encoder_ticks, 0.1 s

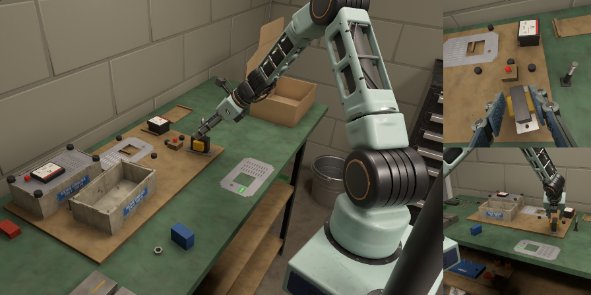R joints 35 43 10 101 69 27 66, 647 -164 94, 60 26 -75, 40 -92 0, 44. Torso joints 398. Base. Camera -85 584 691, 55 -64 -53, -74 -67 5
2452,2537,2163,3193,2838,2350,2797,44,398,0,0,2048

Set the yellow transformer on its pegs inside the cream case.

2460,2552,2174,3193,2855,2339,2770,44,398,0,0,2048
